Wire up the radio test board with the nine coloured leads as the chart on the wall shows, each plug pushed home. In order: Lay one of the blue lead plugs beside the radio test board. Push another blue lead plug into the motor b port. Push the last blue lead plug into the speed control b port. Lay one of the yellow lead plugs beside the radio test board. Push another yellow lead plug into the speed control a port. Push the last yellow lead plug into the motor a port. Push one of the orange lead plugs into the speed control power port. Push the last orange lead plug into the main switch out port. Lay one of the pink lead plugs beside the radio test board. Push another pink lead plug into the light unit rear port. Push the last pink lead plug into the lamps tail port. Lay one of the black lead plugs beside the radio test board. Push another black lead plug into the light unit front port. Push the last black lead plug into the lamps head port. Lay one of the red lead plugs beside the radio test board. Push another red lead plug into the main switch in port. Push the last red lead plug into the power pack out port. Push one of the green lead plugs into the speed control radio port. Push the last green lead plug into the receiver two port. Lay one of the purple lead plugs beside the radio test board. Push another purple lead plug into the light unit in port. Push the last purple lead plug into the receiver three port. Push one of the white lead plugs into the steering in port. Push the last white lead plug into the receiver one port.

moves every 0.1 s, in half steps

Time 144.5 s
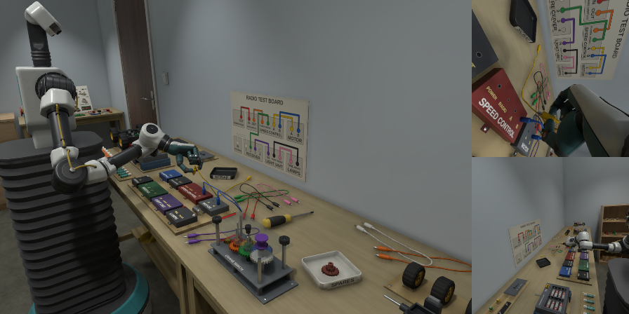C518 R459609526546570446581493558000t518536606i519556607m506546562r490543555l478542550e362593484

R507564497499498503500t501510495r500501499
R512548497m500500501r500500501l500500501
R512522497
R517504494
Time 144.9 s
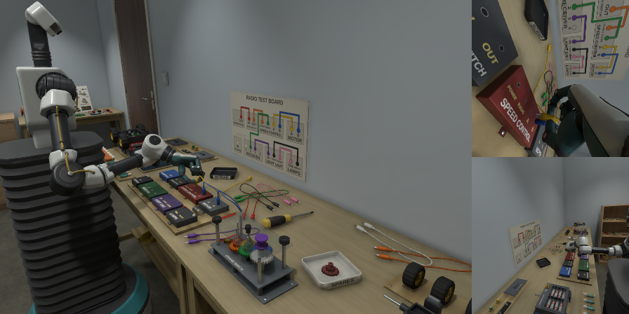C518 R460619525545571446581494559000t517535606i523556607m506546562r490544555l477542550e359596487

R521500492
R515498495
Rt503511494
hold
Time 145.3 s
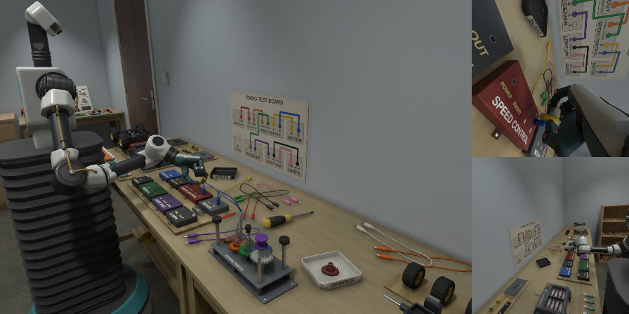C518 R463619524545571446581494559000t517535606i523556607m506546562r490544556l477542551e361594486

hold
hold
R498498501
R499500503t504511494l501499500
hold
